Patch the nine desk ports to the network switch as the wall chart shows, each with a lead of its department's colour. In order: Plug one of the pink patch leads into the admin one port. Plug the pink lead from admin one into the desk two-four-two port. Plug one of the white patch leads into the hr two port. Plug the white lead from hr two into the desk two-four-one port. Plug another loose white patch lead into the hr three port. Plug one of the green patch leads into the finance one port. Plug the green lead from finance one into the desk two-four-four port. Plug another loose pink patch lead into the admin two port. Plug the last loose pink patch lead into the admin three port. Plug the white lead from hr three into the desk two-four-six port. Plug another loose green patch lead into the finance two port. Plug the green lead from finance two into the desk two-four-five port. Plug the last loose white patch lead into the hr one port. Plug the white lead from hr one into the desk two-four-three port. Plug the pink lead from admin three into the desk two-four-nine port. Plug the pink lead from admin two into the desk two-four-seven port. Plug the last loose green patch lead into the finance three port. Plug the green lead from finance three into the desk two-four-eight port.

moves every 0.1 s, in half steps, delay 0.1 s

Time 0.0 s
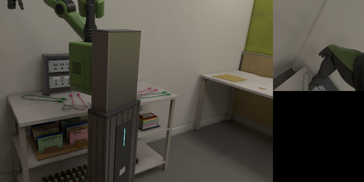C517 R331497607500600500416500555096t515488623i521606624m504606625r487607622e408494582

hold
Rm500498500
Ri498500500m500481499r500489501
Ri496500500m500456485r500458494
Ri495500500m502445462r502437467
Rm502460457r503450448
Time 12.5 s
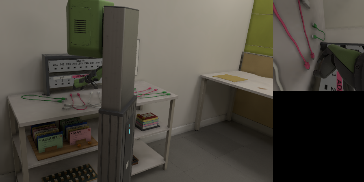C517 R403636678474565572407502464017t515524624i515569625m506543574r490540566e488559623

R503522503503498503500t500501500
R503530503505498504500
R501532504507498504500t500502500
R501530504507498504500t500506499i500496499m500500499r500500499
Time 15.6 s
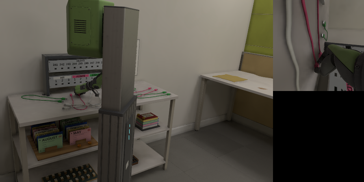C517 R404646679469558575407500462002t514533624i516557626m506544570r490540561e482567618

R534456512493490496500
R551462517492488497500t506535483m500500497r500501497
R552474520494488498500
R542484519496490499500m500500497r500501498
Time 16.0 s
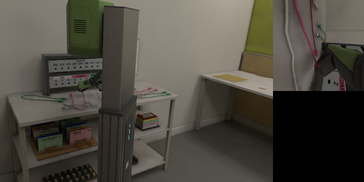C517 R411639681466562571410500457002t514533624i516557626m506544567r490541558e488558624

R524494510
Rm500501498r500501499
hold
hold
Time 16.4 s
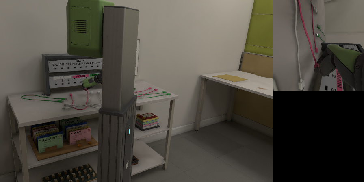C517 R416637684463563568412500453003t514533624i516557626m506545564r490542556e490554626

hold
R500498500
hold
R500492500e500492500
R500478500e500480500
R501464498e500464500
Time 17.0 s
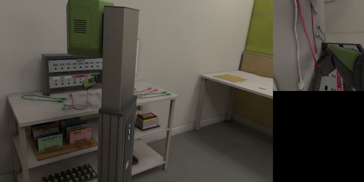C517 R416636684463563568412500453003t514533624i516557626m506545564r490542556e490554626

R501460498e500460500
R501468498e500468500
Rt507535483i507465481m500500499r500501500
hold
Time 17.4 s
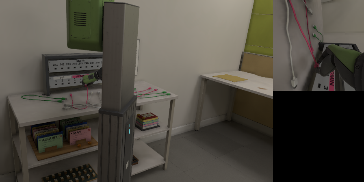C517 R416629684464563568412500453003t514533624i516557626m506545564r490542556e490546626

hold
hold
hold
B500500501
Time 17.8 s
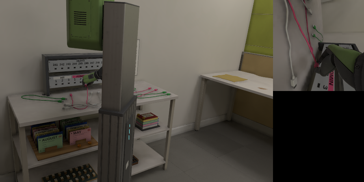C517 R416629684464563568412500453003t515533624i516558626m506545563r490543556e490546626

B500500511
B500500528
R496498499 B500500545
B500500551
